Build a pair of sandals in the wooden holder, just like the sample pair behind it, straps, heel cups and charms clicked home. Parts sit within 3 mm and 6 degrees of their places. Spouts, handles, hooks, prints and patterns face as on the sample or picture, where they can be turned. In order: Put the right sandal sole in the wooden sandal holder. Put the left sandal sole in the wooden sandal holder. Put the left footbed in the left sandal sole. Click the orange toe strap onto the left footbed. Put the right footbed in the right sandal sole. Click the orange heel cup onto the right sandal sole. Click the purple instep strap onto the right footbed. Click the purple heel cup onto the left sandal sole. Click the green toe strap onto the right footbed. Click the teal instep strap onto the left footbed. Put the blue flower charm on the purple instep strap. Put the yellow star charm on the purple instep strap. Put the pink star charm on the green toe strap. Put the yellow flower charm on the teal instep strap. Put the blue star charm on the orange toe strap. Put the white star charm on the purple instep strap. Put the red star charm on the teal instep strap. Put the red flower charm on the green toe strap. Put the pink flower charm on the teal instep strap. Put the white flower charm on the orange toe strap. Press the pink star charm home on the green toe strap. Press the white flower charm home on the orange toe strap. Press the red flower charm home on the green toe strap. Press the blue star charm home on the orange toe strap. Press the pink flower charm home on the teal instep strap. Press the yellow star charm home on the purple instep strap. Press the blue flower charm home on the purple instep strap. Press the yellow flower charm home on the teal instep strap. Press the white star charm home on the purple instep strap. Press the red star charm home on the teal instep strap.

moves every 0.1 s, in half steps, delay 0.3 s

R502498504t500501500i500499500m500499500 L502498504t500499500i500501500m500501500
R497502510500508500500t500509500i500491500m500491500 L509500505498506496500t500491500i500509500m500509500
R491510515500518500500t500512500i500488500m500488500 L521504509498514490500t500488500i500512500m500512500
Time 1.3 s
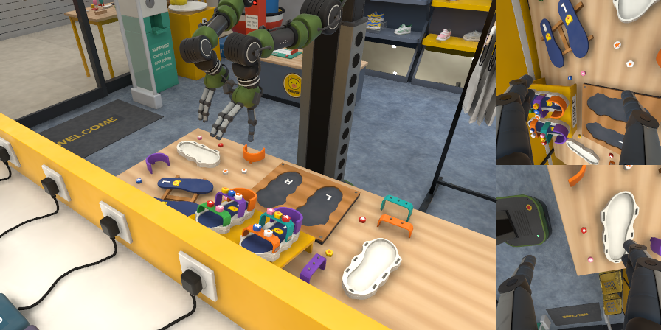C534 R475636530500600500432500427126t500425646i512574647m488574647e494553594 L491626468467588465560548564126t500575645i512426647m488426647e558563539

R481522527500536500500t500511500i500489500m500489500 L538510515499528481500t500489500i500511500m500511500
R472530537498550501500t500502500i500499500m500499500 L553518519500540474500t500498500i500501500m500501500
R465534557498566501500t500506501i500496501m500496501 L570524523500554468500t500494501i500504501m500504501
R460536572498582501500t500501500i500500499m500500499 L585530528500568463500t500499500i500501500m500501500
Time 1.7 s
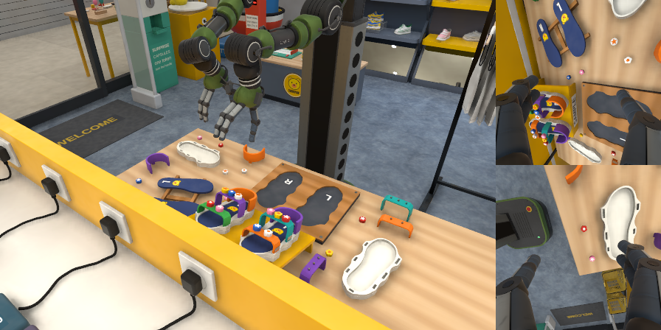C534 R474638531500600500424500435109t500436646i512562647m488562647e493555596 L494627469469589467568545558110t500564646i512437647m488437647e559564540

R457534591500594500500t500505500i500496500m500496500 L601538535503580460500t500495500i500505500m500505500
R455530607500602500500t500506500i500495500m500495500 L611540539506588456500t500494501i500506501m500506501
R455524618500606500500t500500499i500499500m500499500 L616542541507590460500t500500499i500499500m500499500
R456518624500608500500t500498499 L612540541511588463500t500497500i500502500m500502500
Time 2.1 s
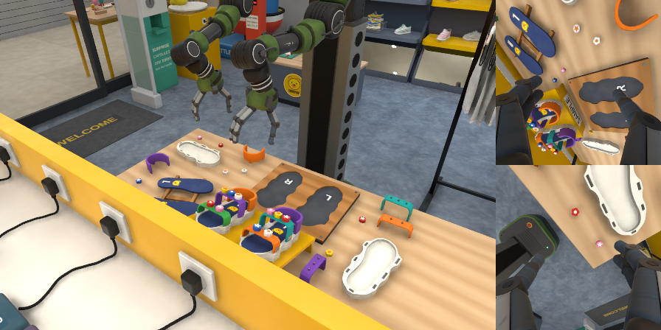C534 R466644543499600500403499477104t500439646i512560647m488560647e492568612 L509633473478595478593527526104t500561646i512440647m488440647e564569545

R459514627500610500500i500502499m500502499 L601538536512578471500t500503499i500498499m500498499
R459510631500608500500 L586532530512568478500
R459508633500608500500 L568526524510552483500
R460506635500608500500 L551518518508540488500
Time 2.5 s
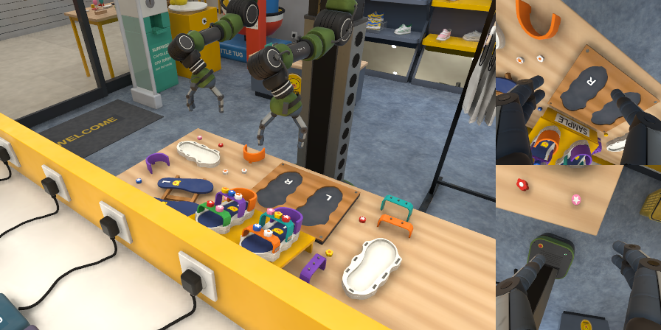C534 R458648564500600500410500543102t500440645i512559647m488559647e499582636 L529640480492599493596505474099t500558646i512442647m488442647e574578554

R461506637501608502500 L533512512506526493500
R461504637501608502500
R462502634501606502500
R464502629501600502500
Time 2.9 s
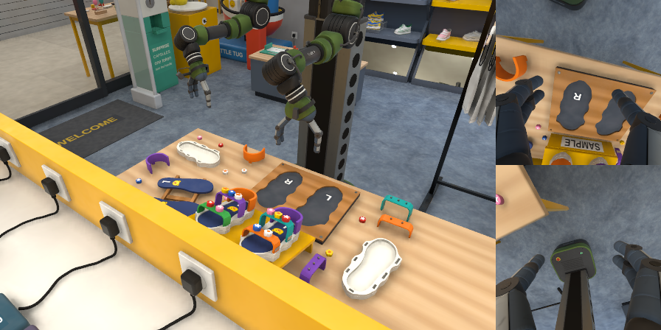C534 R450650589501600500457500590103t500439645i512560646m488560646e513587655 L539644484500600500586500448103t500560646i512440647m488440647e580581559

R470500618501588502500
R474498601503574501500
R479498582503558501500
R484498561503544501500
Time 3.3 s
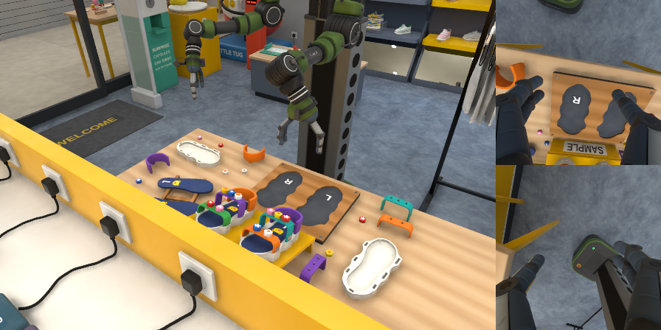C534 R444650612501600499519501598103t500439645i512560646m488560646e526588663 L540644484500600500585500447103t500560646i512440647m488440647e580581560

R491498541503528501500
hold
hold
L503498501
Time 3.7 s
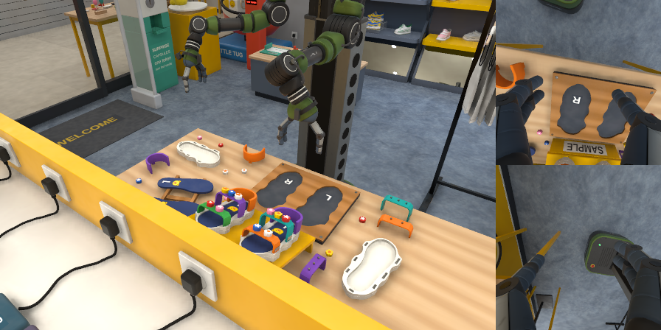C534 R441649624500600499548500588103t500439645i512560646m488560646e532587664 L540644484500600500585500447103t500560646i512440647m488440647e580581560

hold
R501500502500500500500
hold
hold
L503498503
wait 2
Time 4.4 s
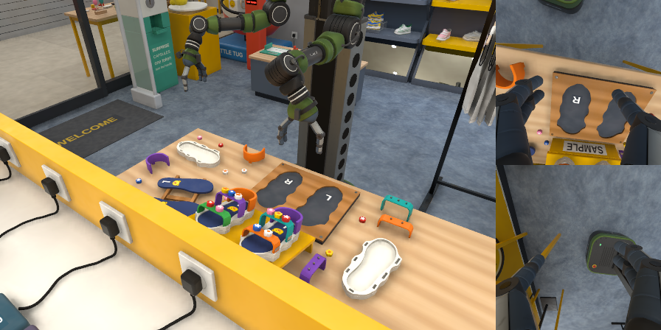C534 R440650625500600500550500587103t500439645i512560646m488560646e532587664 L540644484500600500585500447103t500560646i512440647m488440647e580581560

hold
hold
B504504501
B510510502
B518517504
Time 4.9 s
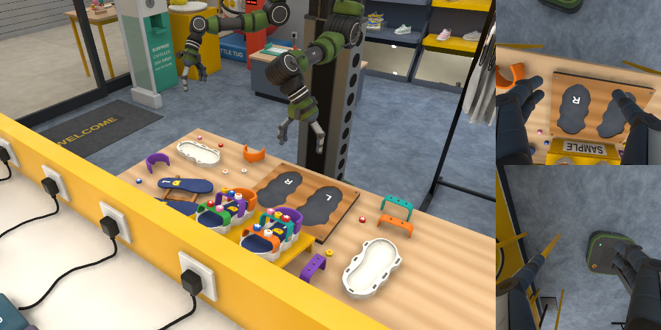C534 R440650625500600500550500587103t500439645i512560646m488560646e532587664 L540644484500600500585500447103t500560646i512440647m488440647e580582560

L501504493 B524523505
B530529506
B536535508
B540539509
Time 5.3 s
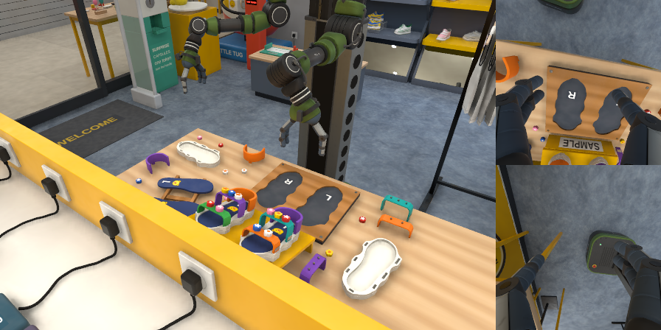C534 R440649615500600499549500587103t500439645i512560646m488560646e531587654 L542644475500600500585500448103t500560646i512440647m488440647e581581550

B543542509
B546545510
B548547511
B549547511
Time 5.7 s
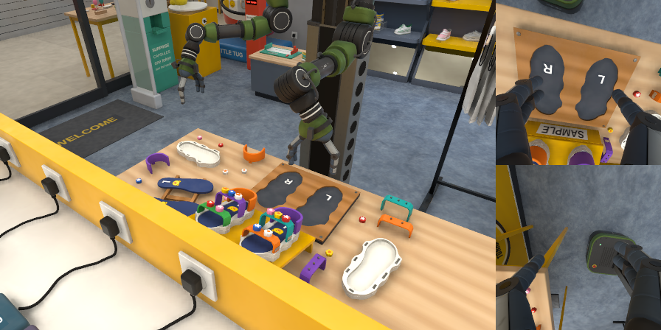C534 R441650587500600500546500589103t500439645i512560646m488560646e531587629 L546644450500600500587500450103t500560646i512440647m488440647e584581527

B549547510
R503498501 B548547510
B545545510
B542541510
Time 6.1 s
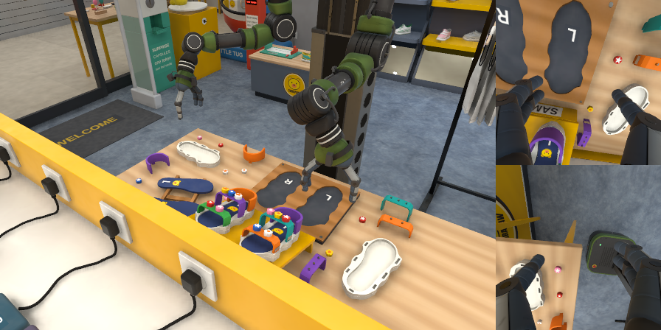C534 R444650553500600500544500590103t500439645i512560646m488560646e532587598 L553644419500600500588500453103t500560646i512440647m488440647e588581498

B539537508
B534533507
B528528506
B522522505
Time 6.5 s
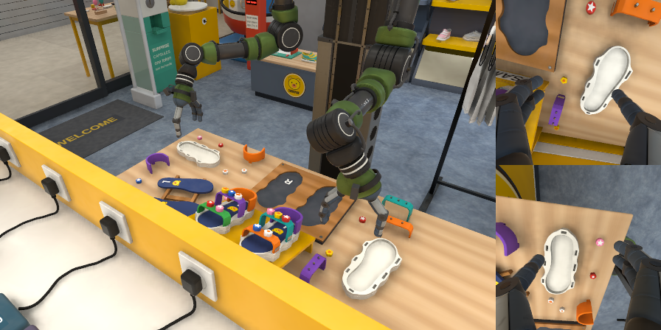C534 R447649522500600500541500591103t500439645i512560646m488560646e535587571 L560645392500600500589500455103t500560646i512440647m488440647e593582472

B516515504
B510508502
hold
hold
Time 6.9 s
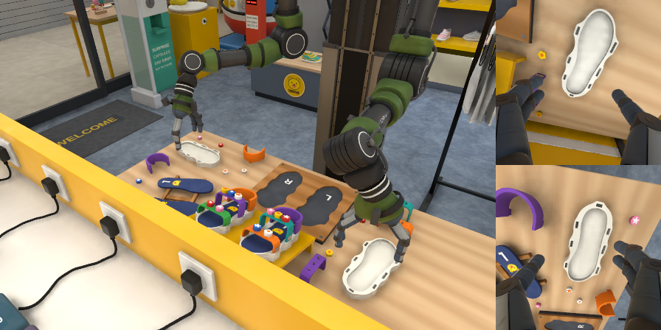C534 R450649506500600500539500592103t500439645i512560646m488560646e536587556 L565645377500600501590501457103t500560646i512440647m488440647e596582458

hold
hold
hold
hold
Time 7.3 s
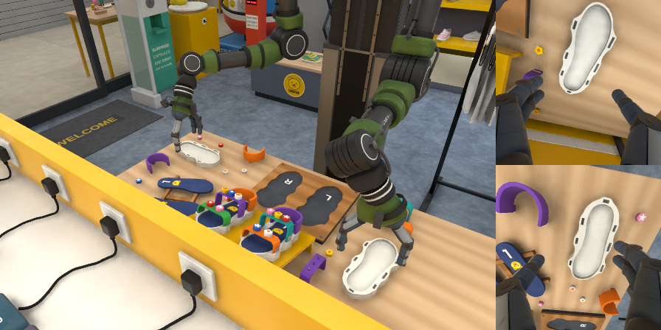C534 R449649506500600500539500592103t500439645i512560646m488560646e536587555 L564644377500600500590500457103t500561646i512440647m488440647e596582457

R508510506500510500500 L505512503500506500500
R513522515500520500500 L509522510500512500500
R520536526500532500500 L514536519500522500500
R523542529501538502500 L517546524500528500500
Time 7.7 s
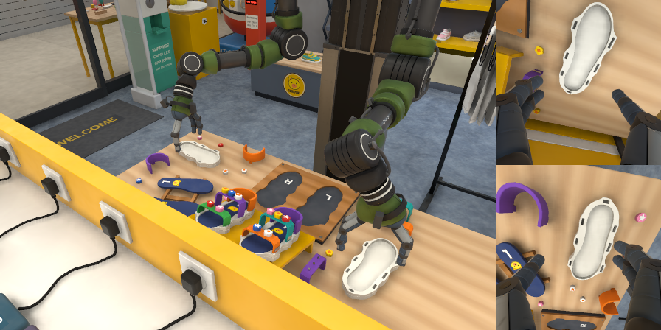C534 R449650505500600500541500591103t500439645i512560646m488560646e536587555 L564645377500600500590500456103t500561646i512440647m488440647e596582457

R522542527501536502500 L517554524498530501500
R518534520501528502500 L517554522498530501500
R510520512501516502500 L513546517500524500500
R504508505500508500500 L510534512500518500500
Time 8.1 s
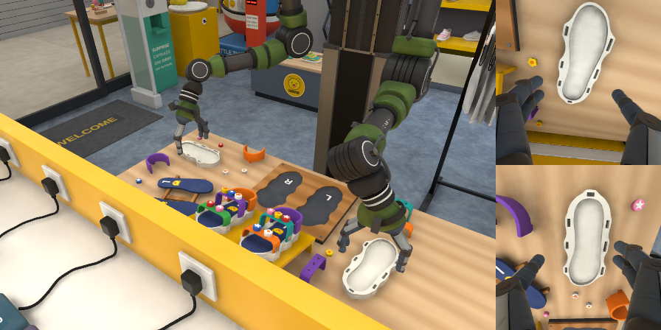C534 R453657510500600500559500581103t500439645i512560646m488560646e541586558 L567653380500600500582500443103t500561646i512440647m488440647e599584462

L507518509500510500500
hold
hold
hold
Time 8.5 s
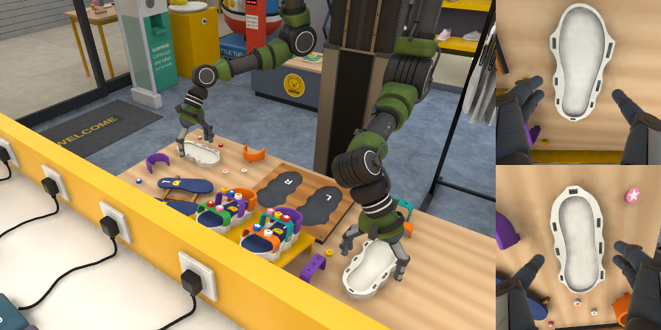C534 R454660511500600500565500576103t500439645i512560646m488560646e543586558 L569660383500600501574500433103t500561646i512440647m488440647e601585465

hold
hold
R502498501
R503498503
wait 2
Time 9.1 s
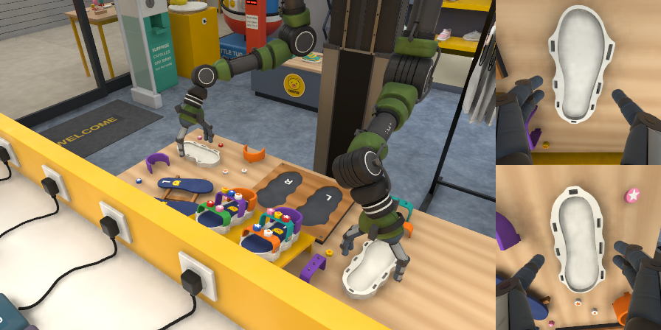C534 R454660511500600500565500576103t500439645i512560646m488560646e543586558 L569660383500600500574500433103t500561646i512440647m488440647e602585465

hold
L501512502t500496500i500504500m500504500
L501522504499502502500
L501526504t500495500i500505500m500505500
L501522504t500495500i500505500m500505500
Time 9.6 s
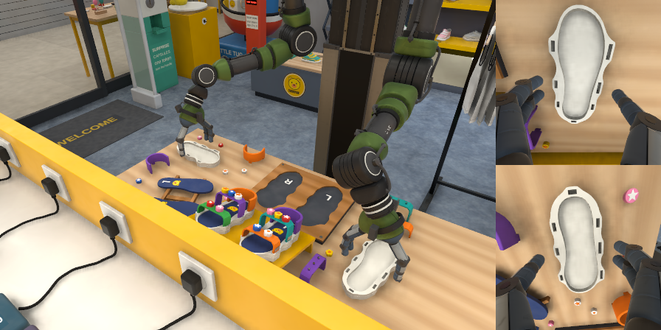C534 R454659511500600500565500576103t500439645i512560646m488560646e543586558 L569660383500600500574500433103t500560646i512440647m488440647e602585465

L501512502500500500500t500495500i500505500m500505500
Lt500495500i500505500m500505500
Lt500495500i500505500m500505500
Lt500495500i500505500m500505500
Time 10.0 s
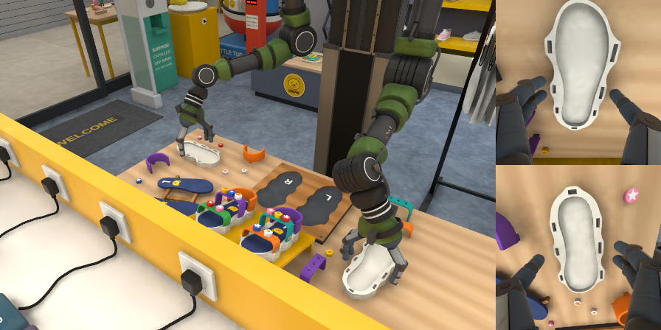C534 R454659511500600500565500576103t500439645i512560646m488560646e543586558 L569665383499600500573501432091t500555646i512446647m488446647e601585465

Lt500495500i500505500m500505500
Lt500501500i500505500m500505500
Lt500499500i500501500m500501500
Lt500495500i500503500m500503500
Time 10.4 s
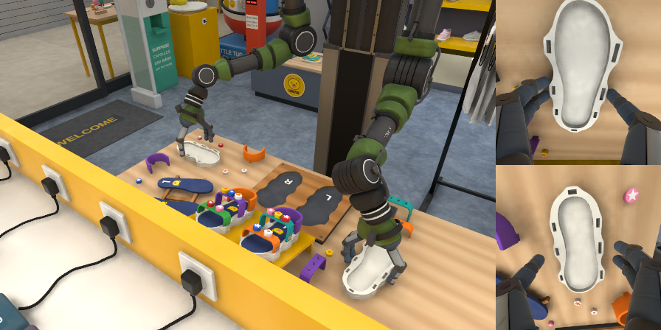C534 R454659511500600500565500576103t500439645i512560646m488560646e543586558 L569665383499600500573500432081t500549646i512451647m488452647e601585465

Lt500490500i500504500m500504500
Lt500489500i500506500m500506500
L502488501
L501476504498498501500t500490500i500508500m500508500
L496464516496484507500
L488458530492466515500
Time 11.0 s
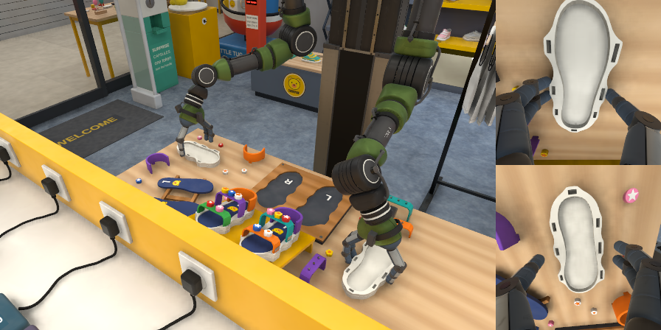C534 R454659511500600500565500576103t500439645i512560646m488560646e543586558 L569665383499600500573500432078t500547646i512453647m488453647e601585465

L478456548490444524500
L472458562490428530500
L465464574493414535500
L461472582498406538500
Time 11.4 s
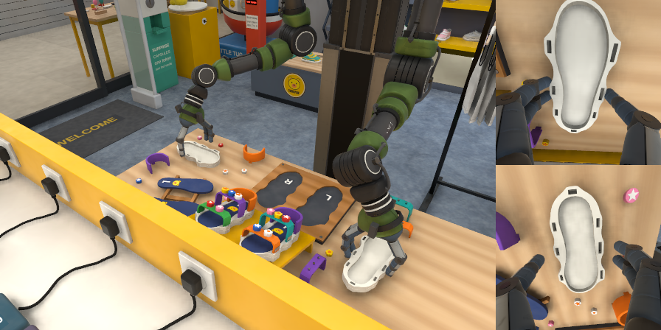C534 R454659511500600500565500576103t500439645i512560646m488560646e543586558 L567659386494600496582503442076t500547646i512453647m488453647e604586470

L456480587505400538500
L455486590513398538500
L453492590519396536500
L453498592524396535500
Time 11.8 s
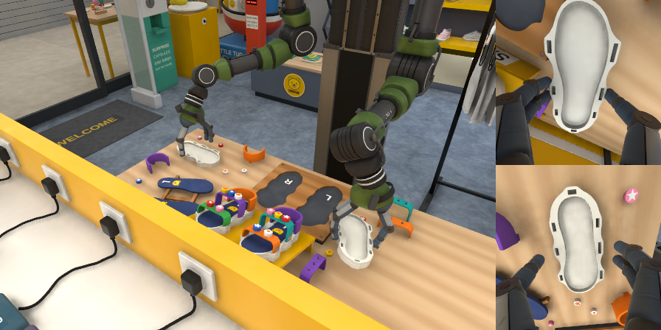C534 R454659511500600500565500576103t500439645i512560646m488560646e543586558 L560653399478596484597521491076t500547646i512453647m488453647e609587478

L451500593528398532500
L451500593533398528500
L449498591536398523500
L449498591538398518500
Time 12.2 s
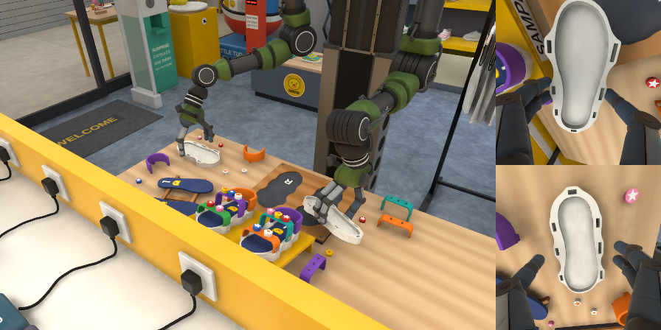C534 R454660511500600500565500576103t500439645i512560646m488560646e543586558 L551651415470592476575539553076t500547646i512453647m488453647e613588484

L447498592541398513500
L447498592542396509500
L444500590541396505500
L446504588539396499500
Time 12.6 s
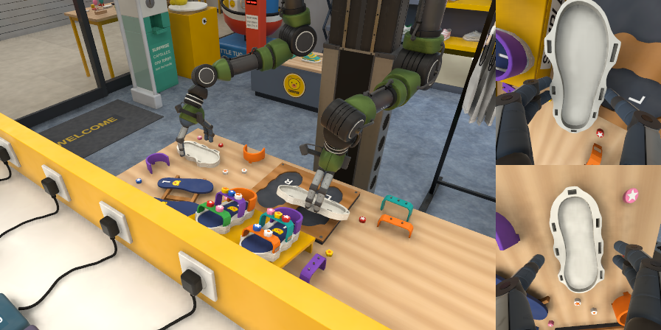C534 R454660511500600500565500576103t500439645i512560646m488560646e543586558 L542651431473593476522530593076t500547646i512453647m488453647e617588487

L449512583536402494500
L453516576532410489500
L458520564527424486500
L465520552521440488500
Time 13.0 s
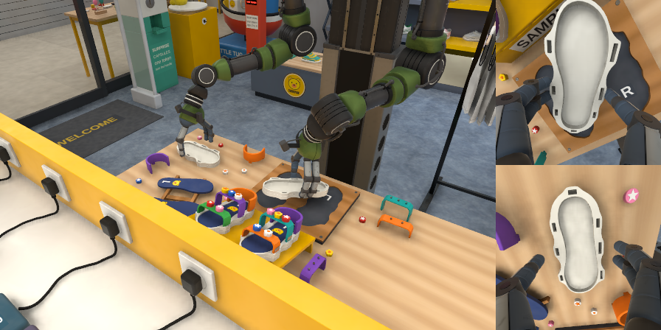C534 R454660511500600500565500576103t500439645i512560646m488560646e543586558 L533652447485598486460507591076t500547646i512453647m488453647e619588488

L478524533514460492500
L489526520507478496500
L498520507
hold
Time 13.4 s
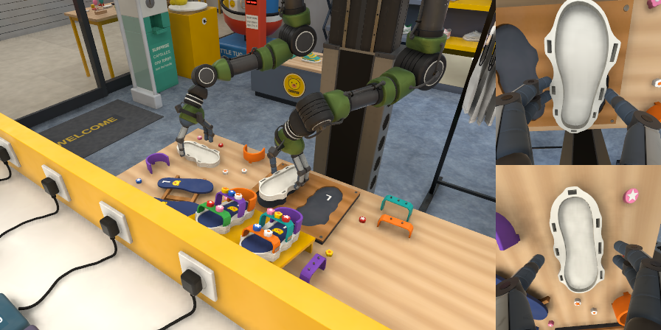C534 R454660511500600500565500576103t500439645i512560646m488560646e543586558 L526655459498600498424500565076t500547646i512453647m488453647e617588486

hold
L502498501
hold
R501502502t500505500i500495500m500495500
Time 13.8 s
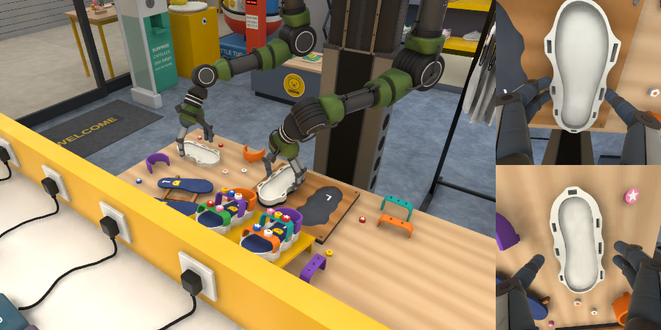C534 R454660511500600500565500576103t500439645i512560646m488560646e543586558 L525659460499600500420500560076t500547646i512453647m488453647e616588486

R501512504i500494500m500494500 L501504504498500501500
R499522504t500506500i500494500m500494500 L499510504
R499526504t500506500i500494500m500494500 L499514504498500501500
R499522502t500506500i500494500m500494500 L499512502
R501514502t500506500i500494500m500494500 L500510500
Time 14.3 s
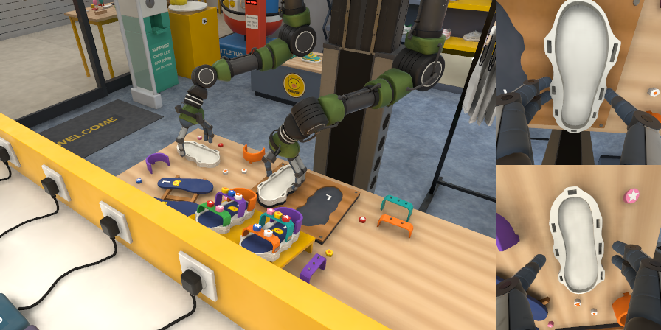C534 R454661512500600500565500576095t500443645i512556646m488556646e543586558 L525659460499600499420500560076t500547646i512453647m488453647e616588486

Rt500506500i500494500m500494500 L502508499
Rt500506500i500494500m500494500 L502506501
Rt500502500i500498500m500498500
Rt500505501i500496501m500496501
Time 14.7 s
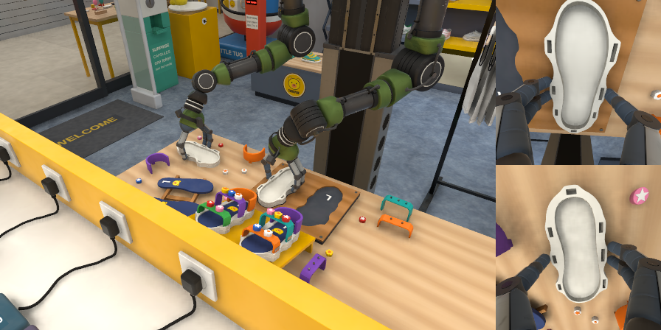C534 R454665512500600500565500576083t500450645i512549646m488549646e542586558 L524662460499600499420500560076t500547646i512453647m488453647e616588485

Rt500509500i500493500m500493500
Rt500510500i500492500m500492500
Rt500510500i500492500m500492500
Ri500492500m500492500
R502496501 Lt500494500i500506500m500506500
R502488501 Lt500498500i500502500m500502500
R504476499498496501500 L502496499t500501500i500499500m500499500
R514466484496486501500 Lt500502500i500498500m500498500
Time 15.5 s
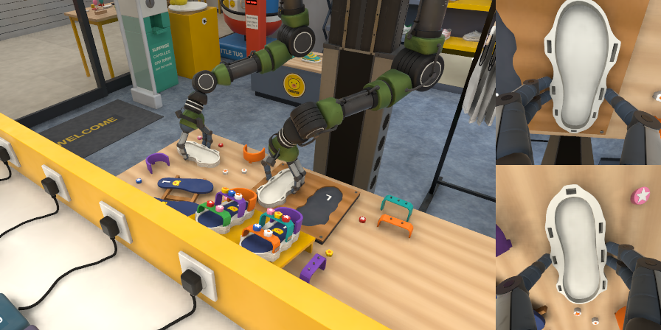C534 R454665512500600500565500576077t500453645i512547646m488547646e542586558 L524662460499600499420500560076t500547646i512453647m488453647e616588485

R530460467491470498500 L502492499t500503500i500496500m500496500
R549456445485452498500 L502484501t500504500i500496500m500496500
R563452430481436499500 L508472498t500512500i500489500m500489500
R580452415478420502500 L525464487i500491500
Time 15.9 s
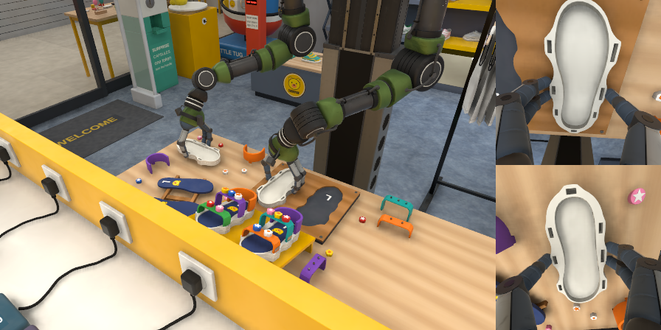C534 R455661510500600499561501579077t500453646i512547646m488547646e543586559 L524662460499600499420500560080t500549646i512451647m488452647e616588485

R592450407474408505500 L548460472t500508500
R599452403472400510500 L573458457500498500500
R602456405470398513500 L594460442
R605462408471396516500 L613464431
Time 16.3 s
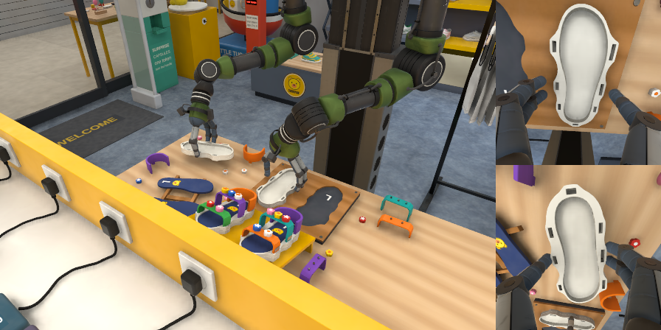C534 R467653497502599488524511596077t500453646i512547646m488547646e545585561 L527657459499600499420500560100t500559646i512442647m488442647e619588487

R606466410472396520500 L626470423499498498500
R606470412474396524500 L632480417499496498500
R605474414475396528500 L634488416501496498500
R603478415475398530500 L634496414
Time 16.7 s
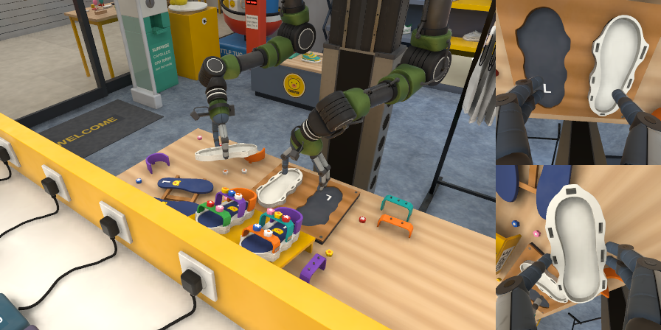C534 R485645479505597474461525589077t500453646i512547646m488547646e541586564 L544650448498600499420499559103t500561646i512441647m488441647e625587495

R603482415476398532500 L634502416501498498500
R603484415476400534500 L629510418499498496500
R601490417477400536500 L622516424499496496500
R600494420477400538500 L604520435
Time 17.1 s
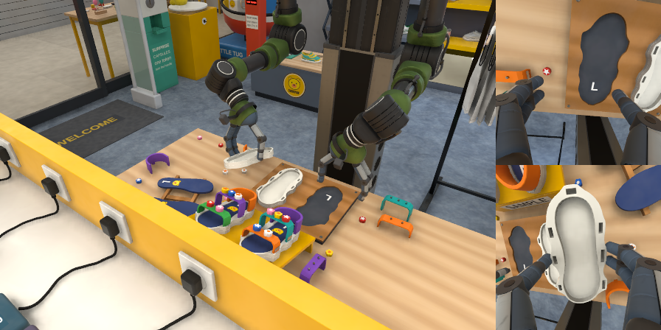C534 R503641464507593464413523543077t500453646i512547646m488547646e532587561 L568648433498600500418499558103t500561646i512441647m488441647e620586499

R596500421478400539500 L587524446
R593504424480400541500 L559528465
R590510429480402541500 L534530480
R585516434483402542500 L515522494
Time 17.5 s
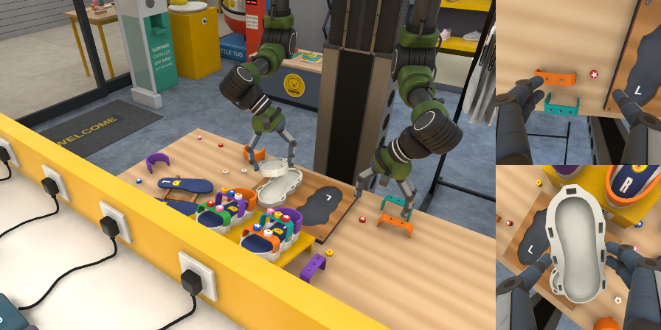C534 R521639448511590457402502481077t500453646i512547646m488547646e525588549 L588651419499600500417499556103t500561646i512441647m488441647e615587494

R581524440485402542500
R574530446487402543500
R566536452489402543500
R557538465494400543500
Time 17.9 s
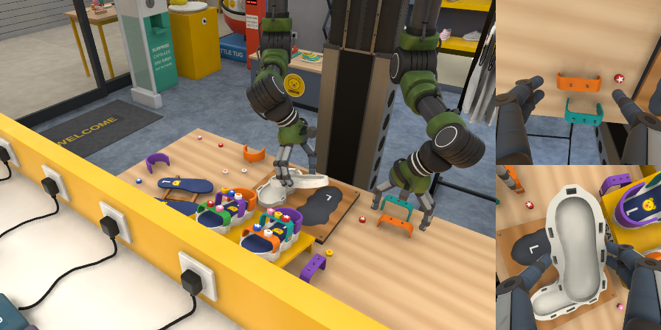C534 R538642435515588454434474429077t500453646i512547646m488547646e525586532 L594656416500600500417500556103t500561646i512441647m488441647e615587491

R548538478500402544500
R537536500508402543500
R524532520516406543500
R508524543526412540500
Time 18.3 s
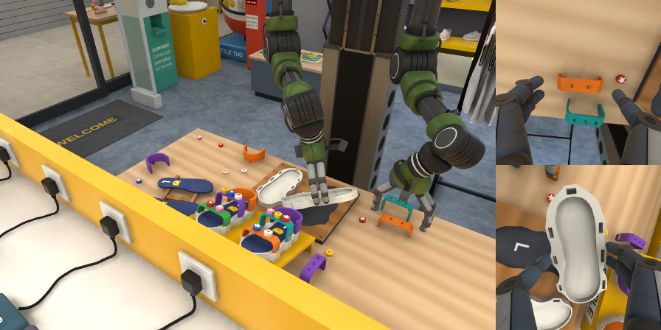C534 R549649427518590460496460409077t500453646i512547646m488547646e530581517 L595656415500600500417500556103t500561646i512441647m488441647e615587491

R497516557532422539500
R490510561534436532500
R490510555532450524500
R492514540523468516500
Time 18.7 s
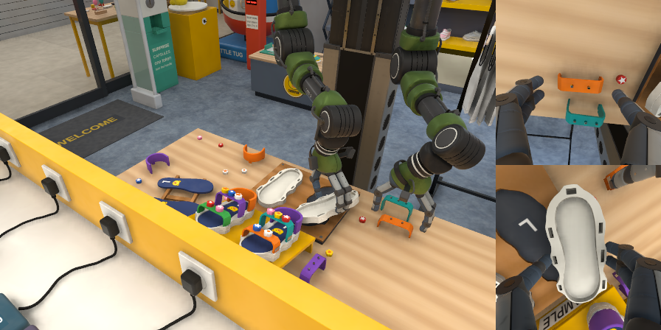C534 R553655431512597479556477421077t500453646i512547646m488547646e537578510 L595656415500600500417500556103t500561646i512441647m488441647e615587491

R494520524513482509500
R497514511
hold
R499500502 L499498502
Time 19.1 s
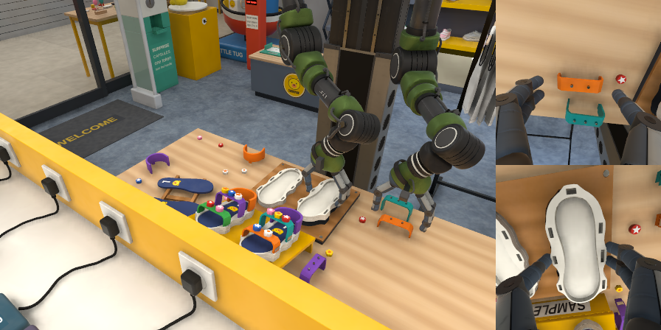C534 R551657440500600499579499439077t500453646i512547646m488547646e540576508 L595656416500600500417500556103t500561646i512441647m488441647e615587491

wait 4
L499498502
L497498505
hold
hold
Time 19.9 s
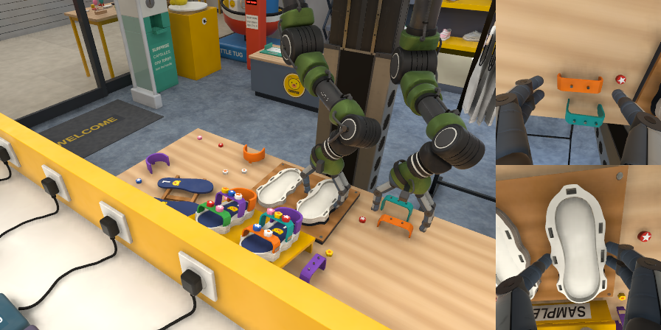C534 R551659440500600500580500440077t500453646i512547646m488547646e540576508 L594656415500600500417500556103t500561646i512441647m488441647e615587491

hold
R501504502498500501500
R501508502
R501512502
R501512502498500501500
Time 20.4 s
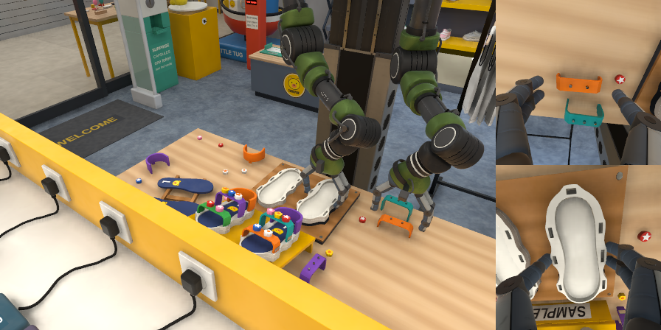C534 R551659440500600500580500440077t500453646i512547646m488547646e540576508 L594656416500600500417500556103t500561646i512441647m488441647e615587491

R501510502
R499508502
R499504502
R499502502
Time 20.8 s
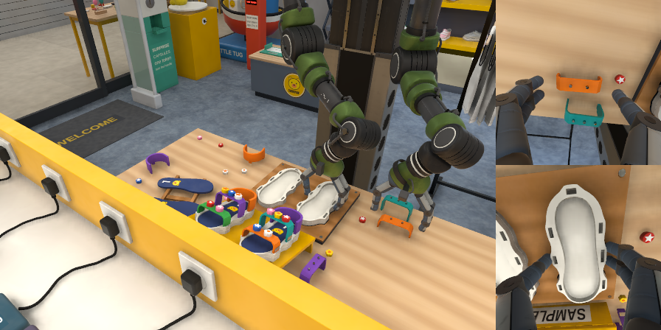C534 R551661440499600499580500440077t500453646i512547646m488547646e540576507 L594656416500600500417500556103t500561646i512441647m488441647e615587491

hold
hold
Rt500507500i500494500m500494500
R501498502t500502500i500498500m500498500
R501496502t500499500i500501500m500501500
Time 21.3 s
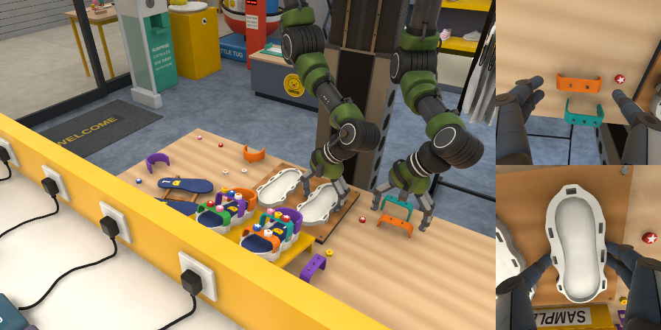C534 R551662440499600499580500440078t500452646i512547646m488547646e540576507 L594656416500600500417500556103t500561646i512441647m488441647e615587491

R501492502t500498500i500502500m500502500
R499482502t500497500i500504500m500504500
R499472504t500496500i500504500m500504500
R499466504t500491500i500508500m500508500
R501468502t500493500m500506500
R501478502
hold
